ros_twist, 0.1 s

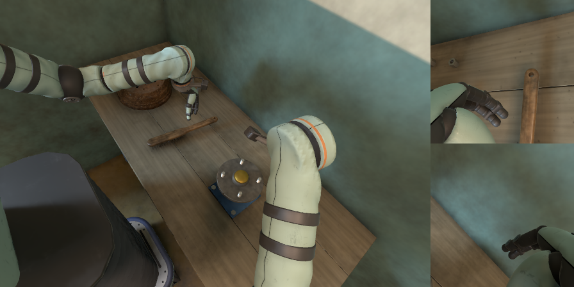R 540 -201 224, 0 0 -100, 100 0 0, 81, tips 13 -10 103, 18 89 104, 3 90 105. L 515 147 92, -27 -38 -88, -71 -54 45, 48, tips 12 -9 104, 18 -70 105, 3 -70 105. Base. Camera 234 -257 632, 41 40 -82, 78 -61 10

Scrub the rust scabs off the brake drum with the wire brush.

right_twist: {linear: {x: 0.000, y: 0.000, z: 0.000}, angular: {x: 0.00, y: 0.00, z: 0.00}}
right_gripper: {position: 0.081}
right_thumb: {thumb_x: 0.000, thumb_y: 0.000, thumb_z: 0.000}
right_index: {index_x: 0.000, index_y: 0.000, index_z: 0.000}
right_middle: {middle_x: 0.000, middle_y: 0.000, middle_z: 0.000}
left_twist: {linear: {x: -0.052, y: 0.004, z: 0.020}, angular: {x: 0.13, y: 0.33, z: -1.38}}
left_gripper: {position: 0.048}
left_thumb: {thumb_x: 0.000, thumb_y: 0.000, thumb_z: 0.000}
left_index: {index_x: 0.000, index_y: 0.000, index_z: 0.000}
left_middle: {middle_x: 0.000, middle_y: 0.000, middle_z: 0.000}
cmd_vel: {linear: {x: 0.000, y: 0.000}, angular: {z: 0.00}}
